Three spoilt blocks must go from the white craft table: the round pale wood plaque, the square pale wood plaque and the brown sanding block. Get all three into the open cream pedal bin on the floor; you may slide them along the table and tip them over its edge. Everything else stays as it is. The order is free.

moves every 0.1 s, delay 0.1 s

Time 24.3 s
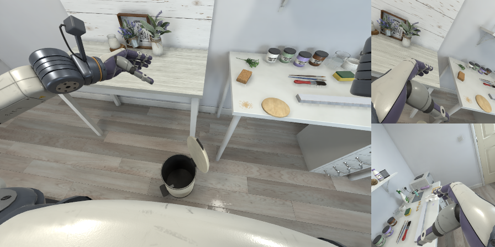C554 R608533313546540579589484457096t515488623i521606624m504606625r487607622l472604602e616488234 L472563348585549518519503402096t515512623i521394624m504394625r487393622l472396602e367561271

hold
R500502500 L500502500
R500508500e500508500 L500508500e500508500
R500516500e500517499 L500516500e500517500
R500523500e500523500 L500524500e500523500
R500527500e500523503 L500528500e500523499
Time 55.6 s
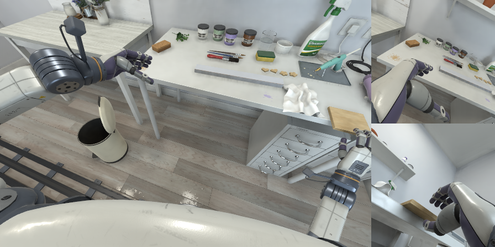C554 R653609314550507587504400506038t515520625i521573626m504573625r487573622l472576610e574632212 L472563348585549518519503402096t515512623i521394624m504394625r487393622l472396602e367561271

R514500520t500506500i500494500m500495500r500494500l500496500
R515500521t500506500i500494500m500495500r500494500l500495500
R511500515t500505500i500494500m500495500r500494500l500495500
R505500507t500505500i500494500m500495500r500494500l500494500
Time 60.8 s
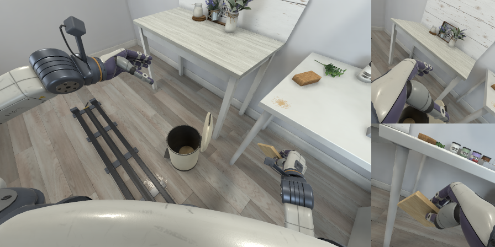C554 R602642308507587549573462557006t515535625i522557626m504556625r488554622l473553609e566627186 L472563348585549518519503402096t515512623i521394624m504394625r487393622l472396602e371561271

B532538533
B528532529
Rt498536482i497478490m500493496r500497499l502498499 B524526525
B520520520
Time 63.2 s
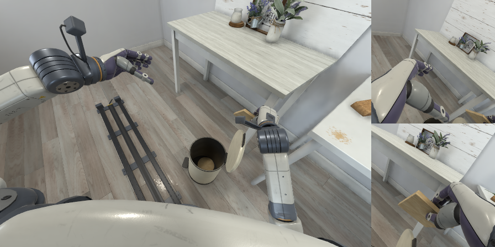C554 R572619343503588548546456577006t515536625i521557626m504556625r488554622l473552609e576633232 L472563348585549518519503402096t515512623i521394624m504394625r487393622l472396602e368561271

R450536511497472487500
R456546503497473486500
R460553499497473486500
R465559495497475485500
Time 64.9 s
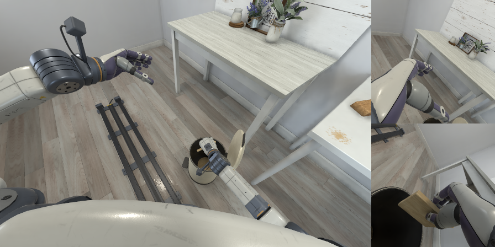C554 R532685342522586545445473579006t515536625i521557626m504556625r488554622l473552609e580632235 L472563348585549518519503402096t515512623i521394624m504394625r487393622l472396602e367561271

R500523500t500499500i500499500m500499500r500499500l500500501
R500525499t500498500i500502500m500502500r500502500l500502500
R500515500t499497500i499504500m500504500r500504500l500503500
Rt499492499i500510499m500511500r501512500l498514500
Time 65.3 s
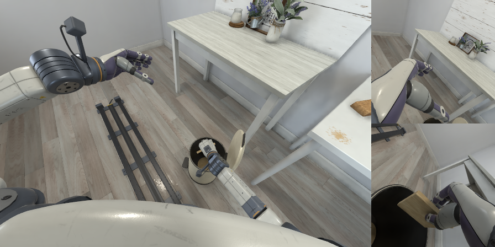C554 R532692342522587545445473579010t516533625i521558626m504557625r487555623l473552609e577633234 L472563348585549518519503402096t515512623i521394624m504394625r487393622l472396602e367561271

R501497500499500500500t500479498i500522498m500519500r500522500l498523501
R507482502496499497500t500471499i500529499m500530500r500526500l499529501
R513466503491499493500t500472500i500528500m500524501r500528499l501531496
R519451503488499490500t500483500i500516500m500519500l500520496
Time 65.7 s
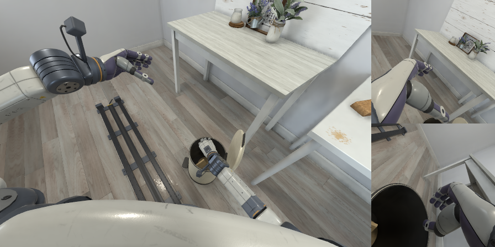C554 R533690342523587543444475579050t515514624i521580625m504578625r488576623l471577611e579632236 L472563348585549518519503402096t515512623i521394624m504394625r487393622l472396602e368561271

R522444501486499490500t500493500m500509500r500512499l501510496
R526438502486499490500
R528439502487500490500
R531439503488501491500l501499501e524477531
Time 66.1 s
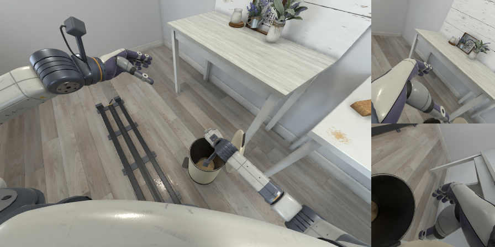C554 R542669343535589529441497581084t515497624i521596625m504596625r488597622l472596606e593625247 L472563348585549518519503402096t515512623i521394624m504394625r487393622l472396602e367561271

R532440503490502493500
R534440504492503494500l500499501
R535442503493503495500l500501499
R539442504495504495500
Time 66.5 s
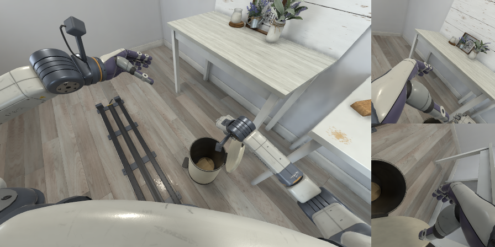C554 R555645343545588516444514581084t515497624i521596625m504596625r488597622l472596607e602615258 L472563348585549518519503402096t515512623i521394624m504394625r487393622l472396602e367561271

R541444503496504496500
R542446503498505497500
R543448503499505498500
R546449503500506499500
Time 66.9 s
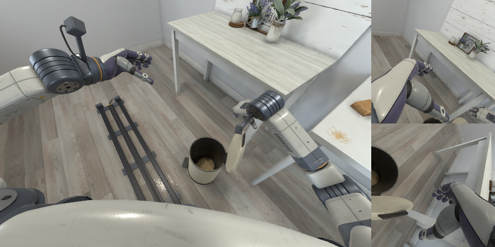C554 R571622344550586509449521583084t515497624i521596625m504596625r488597622l473594607e610606264 L472563348585549518519503402096t515512623i521394624m504394625r487393622l472396602e367561271

R548452502501506499500
R550454501502506500500
R552456501502506500500
R554460501503506500500
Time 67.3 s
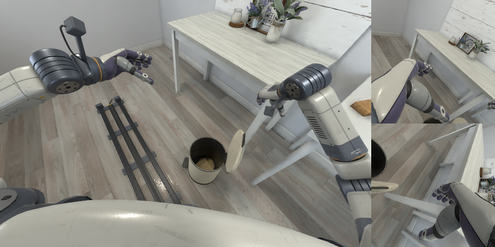C554 R590602345551586506456520587084t515497624i521596625m504596625r488597622l473594607e619595265 L472563348585549518519503402096t515512623i521394624m504394625r487393622l472396602e367561271

R556462501504506501500
R559465500505507501500
R560468500505507501500
R562473500506506501500
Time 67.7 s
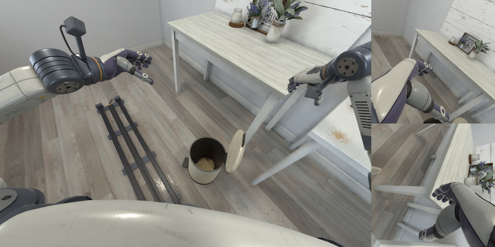C554 R613586345551586506463515592084t515497624i521596625m504596625r488597622l473594607e627586261 L472563348585549518519503402096t515512623i521394624m504394625r487393622l472396602e367561271

R565477500506506502500
R565484499506506502500
R567488499506506502500
R568495500506505501500
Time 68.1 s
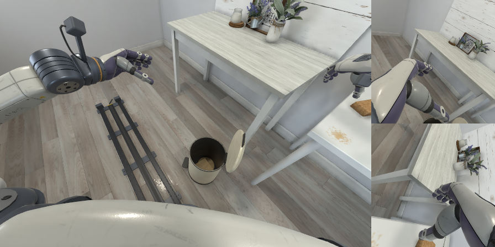C554 R639577345549587508471507596084t515497624i521596625m504596625r488597622l473594607e632580255 L472563348585549518519503402096t515512623i521394624m504394625r487393622l472396602e367561271

R567502500506505501500
R566512501505505501500
R564520502504504501500
R559530504503503501500
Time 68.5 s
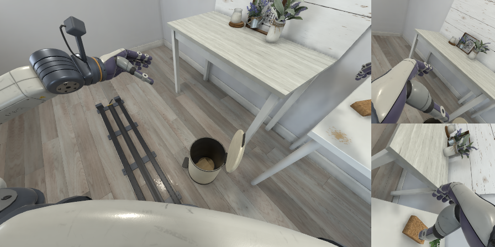C554 R666577346547588511478499598084t515497624i521596625m504596625r488597622l473594607e635577251 L472563348585549518519503402096t515512623i521394624m504394625r487393622l472396602e367561271

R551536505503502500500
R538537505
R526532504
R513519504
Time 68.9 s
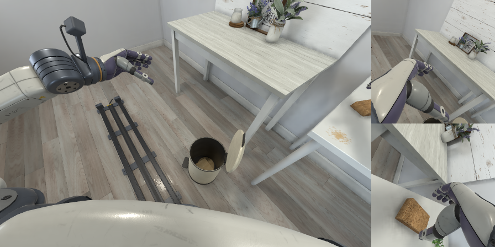C554 R688590347546588513481495598084t515497624i521596625m504596625r488597622l473594607e634578253 L472563348585549518519503402096t515512623i521394624m504394625r487393622l472396602e367561271

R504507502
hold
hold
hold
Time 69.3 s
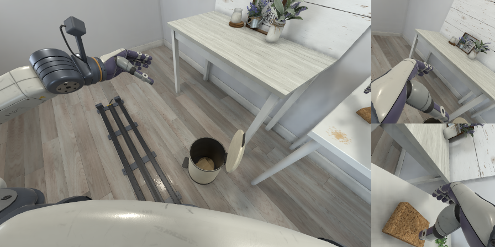C554 R691595348547587513481495598084t515497624i521596625m504596625r488597622l473594607e633578255 L472563348585549518519503402096t515512623i521394624m504394625r487393622l472396602e368561271

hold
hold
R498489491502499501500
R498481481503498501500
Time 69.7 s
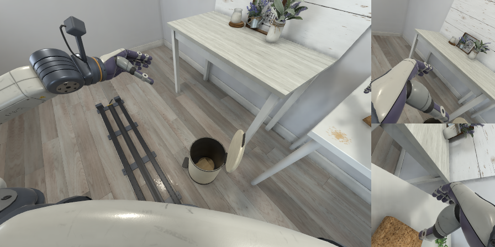C554 R691595348547587513481495598084t515497624i521596625m504596625r488597622l473594607e633578254 L472563348585549518519503402096t515512623i521394624m504394625r487393622l472396602e367561271

R499487465502498500500
R498501456499498500500
R498511462
R498514474498500500500
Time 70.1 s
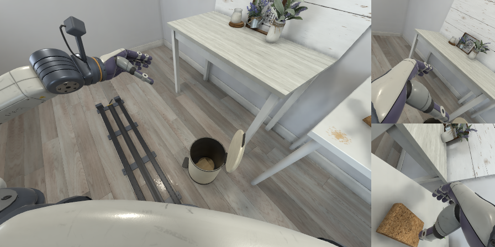C554 R690590336546587516479493597084t515497624i521596625m504596625r488597622l473594607e637579241 L472563348585549518519503402096t515512623i521394624m504394625r487393622l472396602e368561271

R498511487
hold
hold
R500501500
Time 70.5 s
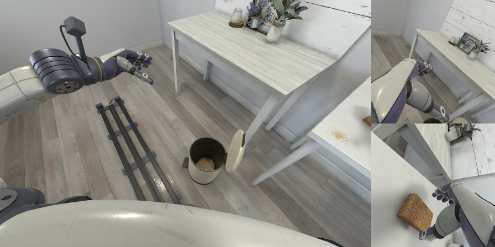C554 R689594329546587515479494598084t515497624i521596625m504596625r488597622l473594607e637580232 L472563348585549518519503402096t515512623i521394624m504394625r487393622l472396602e367561271

hold
R502506500t500512500i500487500m500488500r500489500l499487502
R504514499
R506522500500499500500t500511500i500488500m500488500r500489500l500489501
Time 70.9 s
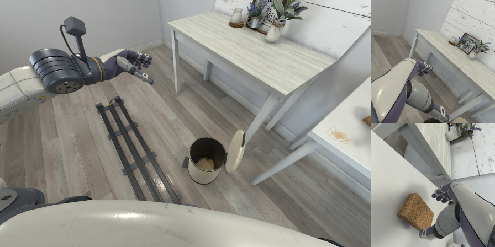C554 R690596329546587515479495598071t515503625i521589625m504590626r488591622l473586610e637580233 L472563348585549518519503402096t515512623i521394624m504394625r487393622l472396602e368561271

R507525501t500510500i500488500m500488500r500488500
R507522502t500510500i500495500m500493500r500489500l500496500
R505517501t500498500i501500500m500495500r500495500
R503514500t501506500i500497500m501499500r500497500
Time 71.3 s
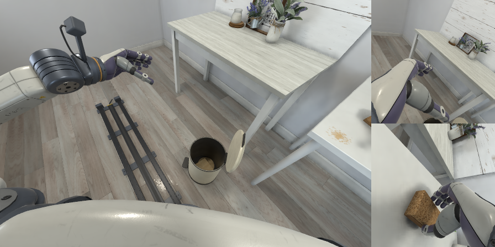C554 R693602330547587516478493597056t514509625i521582625m503579625r488577622l473578609e637583233 L472563348585549518519503402096t515512623i521394624m504394625r487393622l472396602e368561272

R502514500t503521497i500489499m501495499
R502513500t504536493i499482498m501492499
Rt504538491i499480497m501490499
Rt504538491i499478496m501487499r500498500l500498500
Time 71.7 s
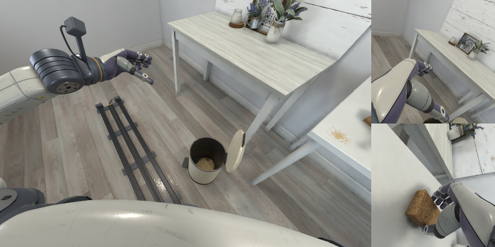C554 R693603330547586517478493597055t514511624i521582625m503580624r488575622l473577609e636584233 L472563348586549518519503402096t515512623i521394624m504394625r487393622l472396602e368561272

hold
R495506500
R484494500
R470478500497499502500
R459462500498497501500e504492493
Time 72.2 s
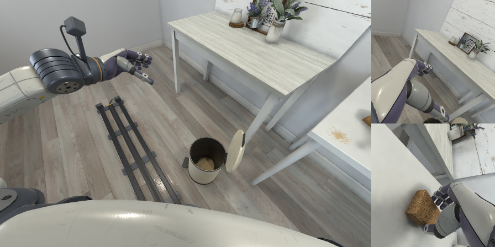C554 R690602329547587516478494597054t515512624i520582625m503580625r488573622l473575609e636584232 L472563348585549518519503402096t515512623i521394624m504394625r487393622l472396602e367561271

R451454500499497501500e504491495
R447458501500497501500
R445462503500497501500
R442468504499496501500
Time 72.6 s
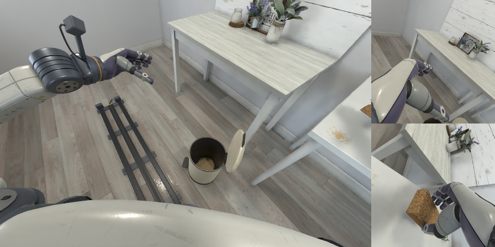C554 R672586329545588517474495596054t515512624i520582625m503579626r488573622l473575609e638580229 L472563348585549518519503402096t515512623i521394624m504394625r487393622l472396602e368561271

R439473505499496501500
R438479506500496502500
R435486508501496502500t501537491i500477496m501487497
R434494510501496502500
